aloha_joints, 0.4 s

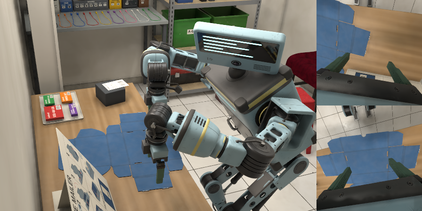R joints 143 8 -87 82 -72 98 -104, 498 15 138, 0 0 -100, 0 100 0, 110. L joints 137 42 -83 77 102 -104 33, 591 280 133, -2 -11 -99, 8 99 -11, 110. Torso joints 298. Base. Camera 915 1154 917, -30 -81 -51, -94 33 3
[2.386, 0.730, -1.446, 1.340, 1.773, -1.824, 0.580, 1.00, 2.495, 0.147, -1.513, 1.437, -1.256, 1.716, -1.818, 1.00, 0.298, 0.000, 0.000, 0.000]

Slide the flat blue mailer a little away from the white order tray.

[2.457, 0.667, -1.563, 1.299, 1.749, -1.814, 0.546, 1.00, 2.494, 0.147, -1.514, 1.438, -1.258, 1.714, -1.818, 1.00, 0.299, 0.000, 0.000, 0.000]
